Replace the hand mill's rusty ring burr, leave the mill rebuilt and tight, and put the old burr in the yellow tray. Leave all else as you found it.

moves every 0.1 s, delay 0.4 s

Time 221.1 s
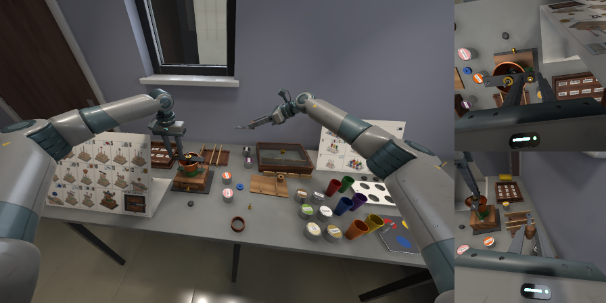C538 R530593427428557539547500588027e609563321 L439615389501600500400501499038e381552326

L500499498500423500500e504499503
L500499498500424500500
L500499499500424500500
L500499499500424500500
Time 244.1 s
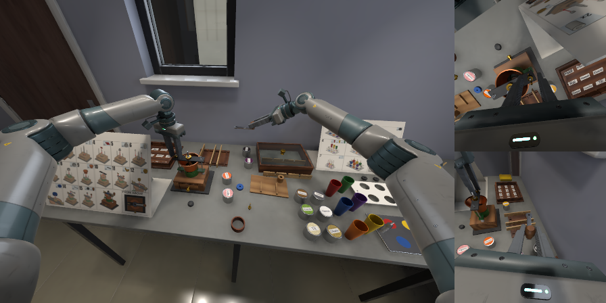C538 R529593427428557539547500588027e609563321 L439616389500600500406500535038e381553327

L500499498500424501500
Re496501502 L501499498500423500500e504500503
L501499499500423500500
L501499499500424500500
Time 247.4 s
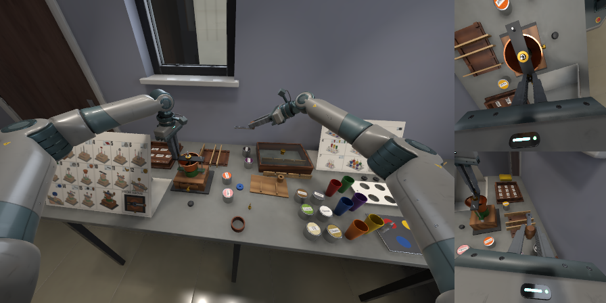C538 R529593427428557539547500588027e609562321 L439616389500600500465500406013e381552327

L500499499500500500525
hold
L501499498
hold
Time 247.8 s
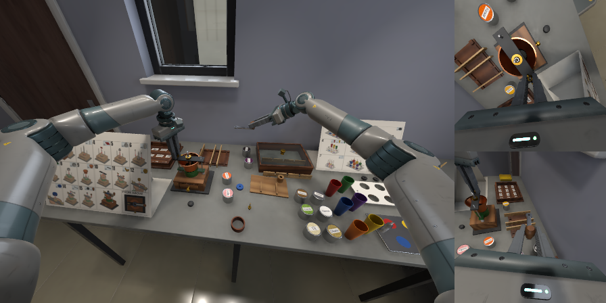C538 R529593427428557539547500588027e609564321 L439616389500600500448500415013e381552327

hold
hold
L500488499
L500476499
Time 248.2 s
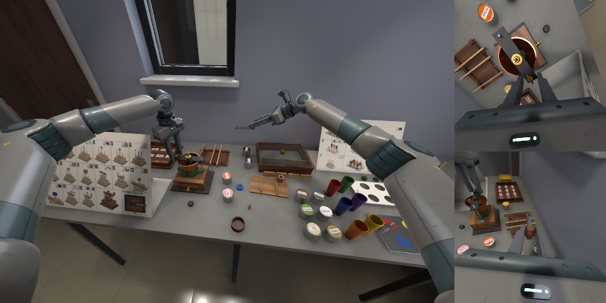C538 R529593427428557539547500588027e609564321 L438616389500600500448500415038e381552327

L500462499
L503455497500499500500e507477503
L518457490500493500500
L536464482500486500500
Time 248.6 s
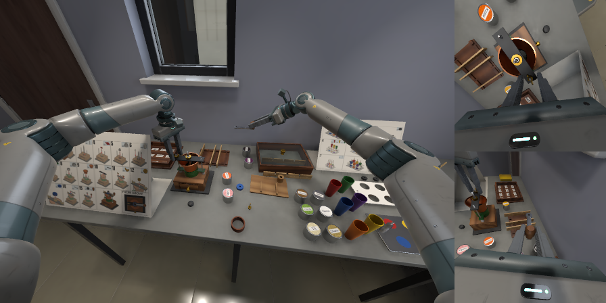C538 R529593427428557539547500588027e609564321 L439615389500600500448500415038e381552327

L552475475500481500500
L560484471500479500500
L564491468500478500500e532492517
L565496467500478500500e536493518
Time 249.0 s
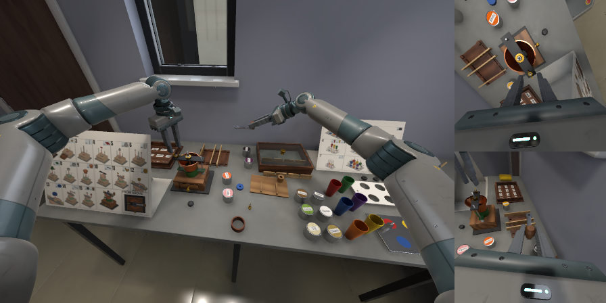C538 R530593427428557539547500588027e609564321 L440603389500600500450500414038e382546327

L565498467500477500500e539493518
L565499467500477500500e542494518
L565499467500477500500e544494517
L566499467499478499503e546494516
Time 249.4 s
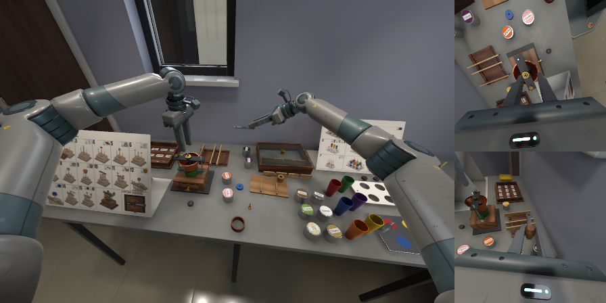C538 R529593427428557539547500588027e609563321 L457596381500600500470500405038e389542331

L565499467499478499500
L565500468500478499500
L564506468500477500500
L562515469500477499500
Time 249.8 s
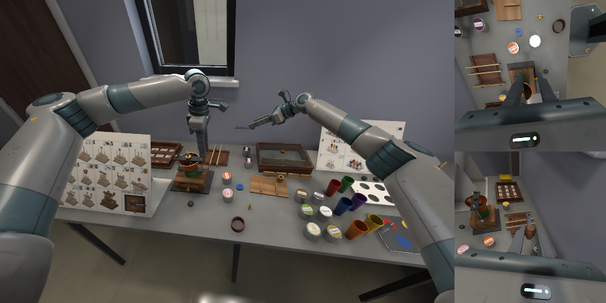C538 R529593427428557539547500588027e609564321 L479596371499600501495501400038e402539336

L557528471500477499500
L550540474500478499500
L541550479500478499500e537525506
L532558483500478499500
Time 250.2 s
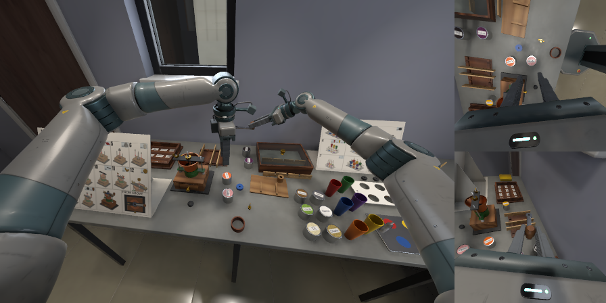C538 R529593427428557539547500588027e609564321 L500597361500600500520500402041e418537341

L524563487500477499500
L517567490500477499500
L512569492500478499500
L508568494500479499500
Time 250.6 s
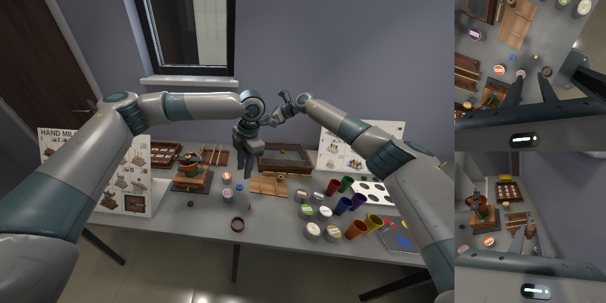C538 R529593427428557539547500588027e609564321 L517608352499600500544500410041e433542344

L504560496500481500500e507539498
L501550497501484500500e506530498
L500533498501489500500
L500520498
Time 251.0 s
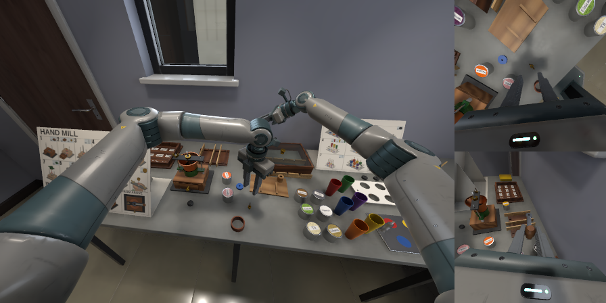C538 R529592427428557539547500588027e609563321 L524629349500600500566500425041e439553345

hold
L499502499500500499500
L499500499
hold
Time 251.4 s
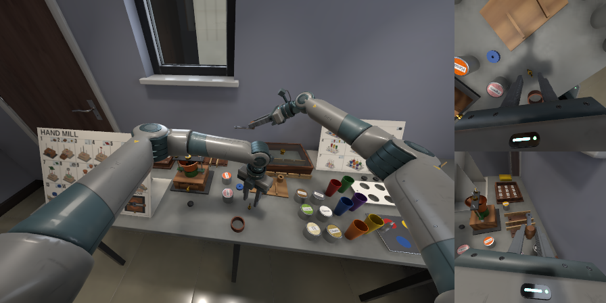C538 R529593427428557539547500588027e609563321 L525647348499600500579500438041e442565344

hold
hold
hold
L498499499
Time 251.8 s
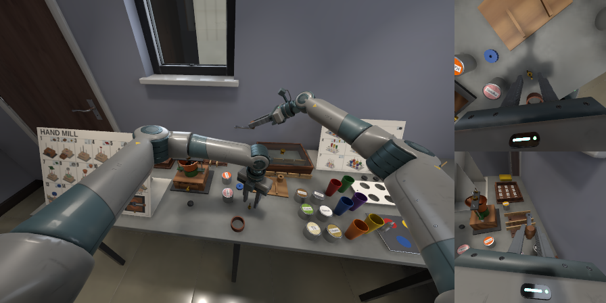C538 R529592427428557539547500588027e609563321 L525649348500600500580500440041e442566344

hold
L498499500
hold
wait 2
L499510499
